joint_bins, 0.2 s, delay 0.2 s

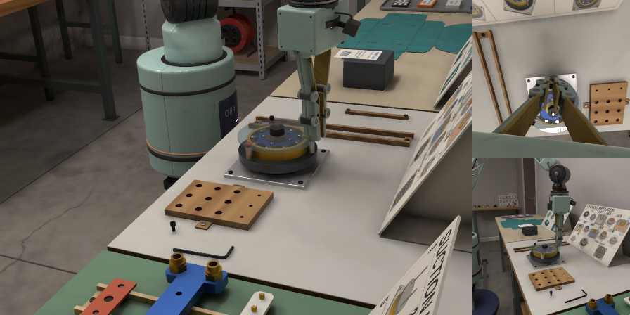R joints 44 33 102 0 45 -31, 575 -526 916, 0 1 -100, -23 -97 0, 8. Torso joints 11. Base. Camera 934 -1622 1413, -39 81 -43, 91 41 -6

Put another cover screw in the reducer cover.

129 128 128 130 128 189 0 128 128 128 128
